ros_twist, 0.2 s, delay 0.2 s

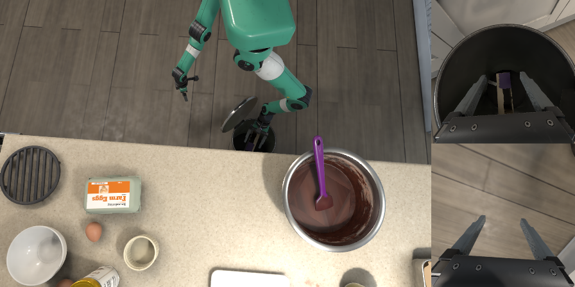R 274 14 267, 0 0 -100, 0 100 0, 80. L -56 402 312, 33 49 -80, 83 -56 0, 76. Base. Camera 205 637 1679, -4 -19 -98, -98 19 0

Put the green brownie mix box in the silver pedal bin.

right_twist: {linear: {x: 0.000, y: 0.000, z: 0.000}, angular: {x: 0.00, y: 0.00, z: 0.00}}
right_gripper: {position: 0.080}
left_twist: {linear: {x: 0.018, y: 0.003, z: 0.137}, angular: {x: 0.47, y: -0.31, z: 0.01}}
left_gripper: {position: 0.076}
cmd_vel: {linear: {x: 0.000, y: 0.000}, angular: {z: 0.00}}
